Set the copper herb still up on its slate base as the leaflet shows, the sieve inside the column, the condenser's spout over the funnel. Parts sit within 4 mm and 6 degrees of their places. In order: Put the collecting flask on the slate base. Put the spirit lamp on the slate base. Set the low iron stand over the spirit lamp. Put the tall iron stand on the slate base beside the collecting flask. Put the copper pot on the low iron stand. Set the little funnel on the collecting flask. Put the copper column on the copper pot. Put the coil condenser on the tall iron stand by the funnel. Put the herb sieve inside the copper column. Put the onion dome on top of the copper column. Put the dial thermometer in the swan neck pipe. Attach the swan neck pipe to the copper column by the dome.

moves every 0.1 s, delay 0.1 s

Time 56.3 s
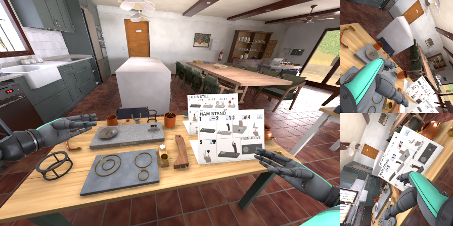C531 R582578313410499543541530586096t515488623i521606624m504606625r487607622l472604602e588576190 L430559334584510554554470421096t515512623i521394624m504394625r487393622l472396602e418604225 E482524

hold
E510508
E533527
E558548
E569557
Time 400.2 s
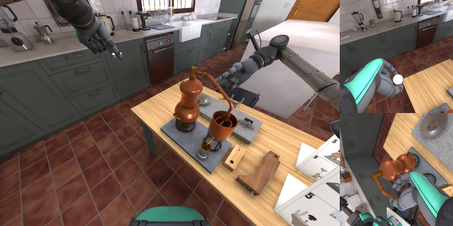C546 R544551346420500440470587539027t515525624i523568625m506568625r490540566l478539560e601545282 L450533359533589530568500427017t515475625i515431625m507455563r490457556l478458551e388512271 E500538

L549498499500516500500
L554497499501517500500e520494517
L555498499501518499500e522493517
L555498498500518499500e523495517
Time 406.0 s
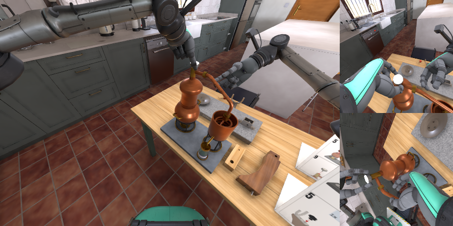C546 R544551346420500440470587539027t515525624i523568625m506568625r490540566l478539560e600545282 L519540357547588501499502400021t516477625i515428625m507455563r490457556l478458551e420513293 E500538

Lt500508500r500502504l500501504
Lm499500506r500503504l500501503
Lm499500505r500502504l501502503
Lm500501505l501502503
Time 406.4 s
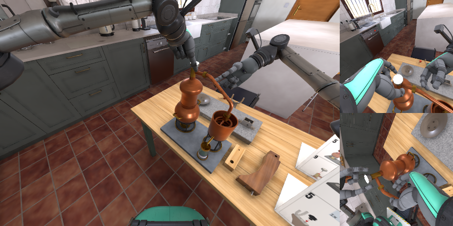C546 R544551346420500440470587539027t515525624i523568625m506568625r490540566l478539560e600545282 L519540357547588501499502400034t515487625i515420625m507456569r490459560l478460555e420513294 E500538

hold
Lr500500502l500500502
Lr500499502
hold
Ll501499501
R500497499502500499500 L499492499
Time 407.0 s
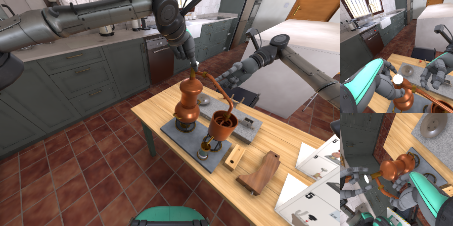C546 R544551346420500440470587539027t515525624i523568625m506568625r490540566l478539560e600545282 L519540357547588501499502400034t515487625i515420625m507457574r490460566l478462559e420513294 E500538

R501492498506501496500 L499476500
R501487497511502494500 L489470500500498499500
R502484497514503492500 L470481500500496498500
R501482497515503491500 L453496501500495498500e462503485
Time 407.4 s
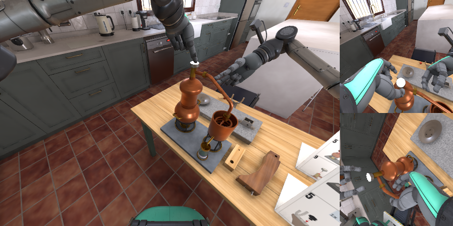C546 R544548345419511442476584549027t515525624i523568625m506568625r490540566l478539560e602543280 L515531357547588502501502400034t515487625i515420625m507457574r490460566l479461560e420511293 E500538

R500481496515503491500 L445507502500495498500
R500481496515503491500 L444512502500495498500
R502483496515503491500 L445515502499495498500
R502482496515503491500 L446514502499495498500
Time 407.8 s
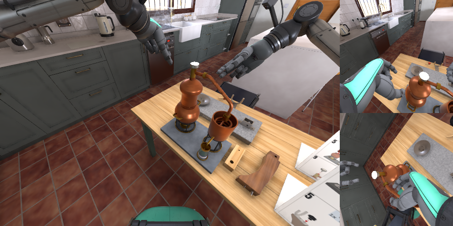C546 R545541345420534451490573568027t515525624i523568625m506568625r490540566l478539560e608539275 L493535358550586506508502400034t515487625i515420625m507457574r490460566l479461560e404515286 E500538

R501482496515503491500 L446514501499495498500e466513474
R501482496515503491500e508491490 L445514501499495499500e468510473
R501483496515503491500e508490489 L445514502500495499500e471511472
R501481495515502491500 L447512502500495498500e476511472
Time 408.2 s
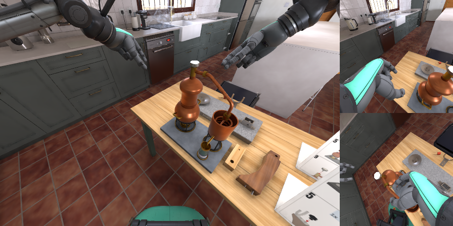C546 R546534343424554464502557582027t515525624i523568625m506568625r490540566l478539560e612535271 L469540358552585509516501401034t515487625i515420625m507457574r490460566l479461560e389521274 E500538

R501484494515502491500 L451514501499495498500e480513475
R501482495515503492500 L458511501499496498500e484508477
R501484496515503491500 L467509501500497499500
R501483496515503491500 L477505501
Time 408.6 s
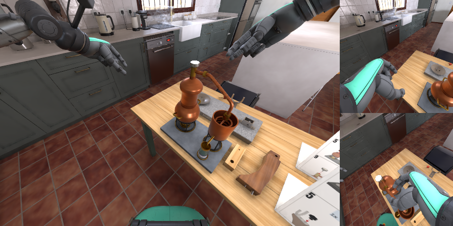C546 R546527342431570481512536593027t515525624i523568625m506568625r490540566l478539560e615531267 L450545359554583512523500403034t515487625i515420625m507457574r490460566l479461560e380525263 E500538

R500484495515502491500 L489503500500499500500
R500484495514502492500
R501485496513503492500
R500487496512503493500
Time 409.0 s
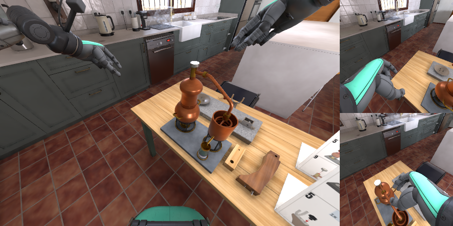C546 R547521341441580500518514597027t515525624i523568625m506568625r490540566l478539560e617529264 L445547359554583513524500403034t515487625i515420625m507457574r490460566l479461560e378526260 E500538

R500490497509502495500
R500494498506501497500
R500497499503500498500
hold
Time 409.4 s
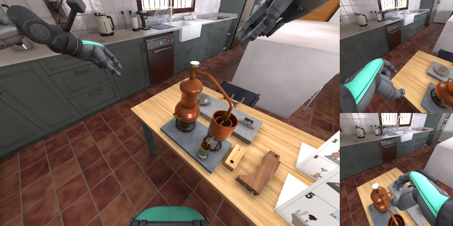C546 R547518340447584512521500598027t515525624i523568625m506568625r490540566l478539560e618528262 L445547359554583513524500403034t515487625i515420625m507457574r490460566l479461560e378526260 E500538

hold
hold
hold
hold
